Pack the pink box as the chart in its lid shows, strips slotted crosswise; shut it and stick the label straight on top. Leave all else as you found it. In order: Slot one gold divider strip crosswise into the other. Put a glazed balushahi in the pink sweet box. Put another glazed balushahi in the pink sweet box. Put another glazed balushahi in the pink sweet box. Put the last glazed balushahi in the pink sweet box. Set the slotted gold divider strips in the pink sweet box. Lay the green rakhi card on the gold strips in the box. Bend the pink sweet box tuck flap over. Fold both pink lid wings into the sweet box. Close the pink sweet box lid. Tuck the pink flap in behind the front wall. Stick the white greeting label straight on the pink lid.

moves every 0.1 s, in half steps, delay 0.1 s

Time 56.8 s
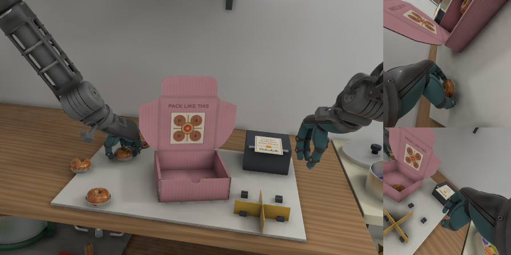C522 R569590442492599510483489598016t515531624i524562625m506562625r490540566e592485348 L460617488486590540406500466030t515484624i516422625m506456568r490460561e398494456

L493412497
L470406484
L451426467
L461460432500496500500
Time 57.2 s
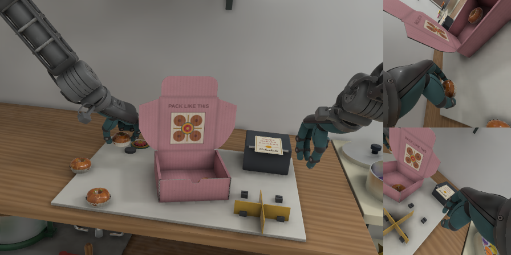C522 R569590442492599510483489598016t515531624i524562625m506562625r490540566e592485348 L458603487486590540406500466030t515484624i516422625m506457568r490459560e392483459

L481486401501492498500
L506500382501488498500
L520500384500488500500
L545500402499482502500
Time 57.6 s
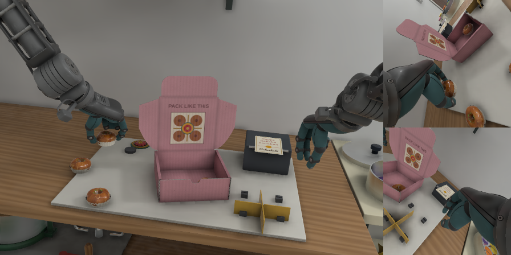C522 R569590442492599510483489598016t515531624i524562625m506562625r490540566e592485348 L453598469484591539408501461029t515484624i516423625m506457568r490459560e389478456

L569500421500476500500
L595500466500468500500
L608500510500462500500
L615500537498460499500e566578447
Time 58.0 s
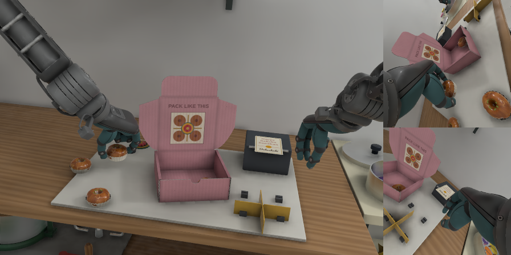C522 R569590442492599510483489598016t515531624i524562625m506562625r490540566e592485348 L465598453478590536416501446029t515484624i516423625m506457568r490459560e395488442

L614500539498462499500
L611500537500464500500
L601500535500466500500
L568498524500476500500
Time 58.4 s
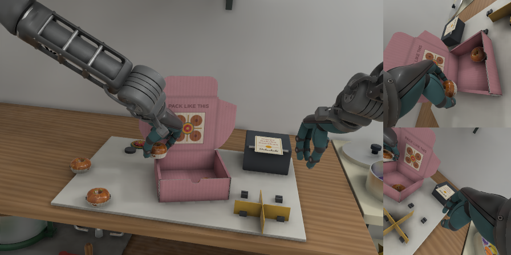C522 R569590442492599510483489598016t515531624i524562625m506562625r490540566e591485348 L488598460469591528433501425029t515484624i516423625m506457568r490459560e410504431

L534498513
L505500502500498500500
Lt500495499
L500500500
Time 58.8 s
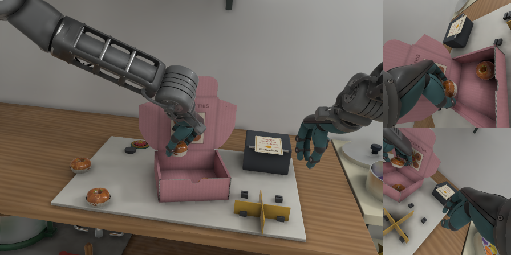C522 R569590442492599510483489598016t515531624i524562625m506562625r490540566e591485348 L498598463466591525442500419029t515484624i516423625m506457568r490459560e419510427

hold
L500504500
L499526502
L497550503499502502500
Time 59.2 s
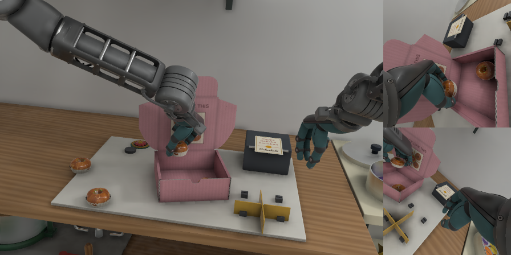C522 R569590442492599510483489598016t515531624i524562625m506562625r490540566e592485348 L498598463466591525442500419028t515483624i516423625m506457568r490459560e419510427

L494560504
L493554506
L493548506
L495542506
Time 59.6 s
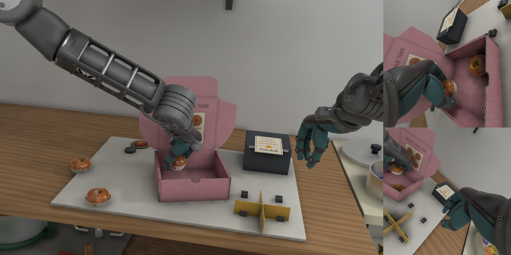C522 R569590442492599510483489598016t515531624i524562625m506562625r490540566e592485348 L497609464465590525441500419028t515483624i516423625m506457568r490459560e423513429

L497532503
L498520499
L500510500
hold
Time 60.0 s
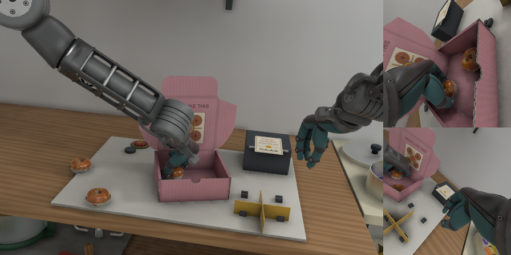C522 R569590442492599510483489598016t515531624i524562625m506562625r490540566e592485348 L496616464465590525441500419028t515483624i516423625m506457568r490459560e426515430

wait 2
Lt500498500i500503500
Lt499500500i500501500
Lt500502500i500498500
Lt500504500i500496500
Lt500504500i500495500
hold
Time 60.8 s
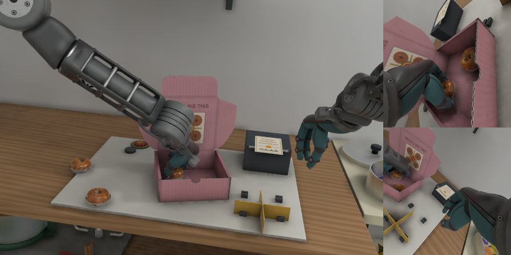C522 R569590442492599510483489598016t515531624i524562625m506562625r490540566e592485348 L496616464465591525441500419031t515485624i516421625m506457568r490459560e426515430

Lt500503500m500500503r500501503
Lm500500505r500501504
Lm500500505r500501505
Lm500500504
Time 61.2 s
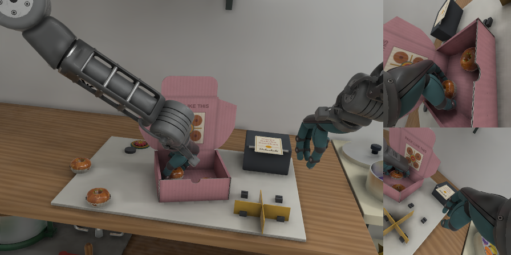C522 R569590442492599510483489598016t515531624i524562625m506562625r490540566e592485348 L496616464465591525441500419037t515489624i515417625m506457570r490460562e426515430

L501488498
L501468498501500498500r500500501
L504446495
L508430493
